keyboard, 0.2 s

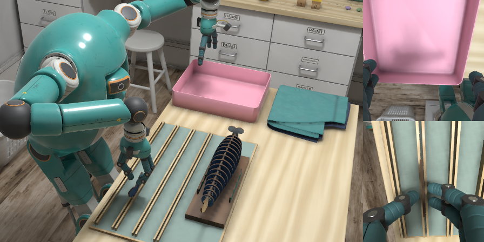R -94 980 1135, 0 100 2, 95 1 -32, 12, tips 0 -15 146, 12 14 147, -12 14 146. L 128 873 1728, 1 100 0, -34 0 -94, 126, tips 0 75 145, 12 -74 147, -12 -74 147. Base. Camera 1062, 2 57 82, 100 -4 0

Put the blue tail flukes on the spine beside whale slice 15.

R> a1 f14 w1
